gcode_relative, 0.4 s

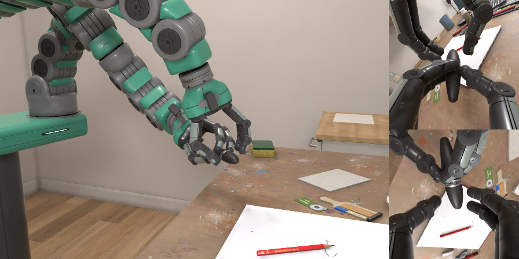R 848 30 126, 24 31 -92, 62 68 39, 36, tips 0 -27 145, 12 26 146, -12 26 146. L 815 56 115, 89 -39 -23, -43 -60 -68, 8, tips 0 16 146, 12 -1 143, -12 -17 147. Camera 1177 -580 319, -54 81 -21, 83 55 -1

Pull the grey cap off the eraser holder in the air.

T1 G91 G1 X2.3 Y2.9 Z-7.6 A0.2 B-0.1 C0.0 S35.2
T1 M100 (thumb) 0.0 2.1 0.0
T1 M100 (index) 0.0 -2.1 0.0
T1 M100 (middle) 0.0 -2.1 0.0
T2 G91 G1 X0.0 Y0.0 Z0.0 A0.0 B0.0 C0.0 S0.0
